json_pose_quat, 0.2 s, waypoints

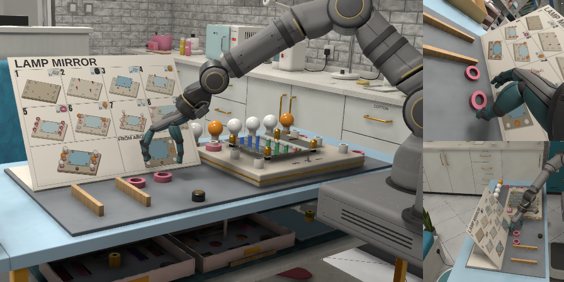R 470 381 903, 0 0 -100, 69 73 0, 62, tips 13 2 105, 20 77 106, 5 76 105. Base. Camera -549 951 1234, 80 -55 -24, -56 -83 4
{"arm": {"position": [0.470, 0.381, 0.903], "rotation": [0.001, 0.370, 0.929, 0.001], "gripper": 0.062, "thumb": [0.013, 0.002, 0.105], "index": [0.020, 0.077, 0.106], "middle": [0.005, 0.076, 0.105]}, "base": [0.000, 0.000, 0.000]}

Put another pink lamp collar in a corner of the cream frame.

{"arm": {"position": [0.470, 0.381, 0.897], "gripper": 0.060, "thumb": [0.013, 0.004, 0.105], "index": [0.020, 0.075, 0.106], "middle": [0.005, 0.074, 0.105]}}
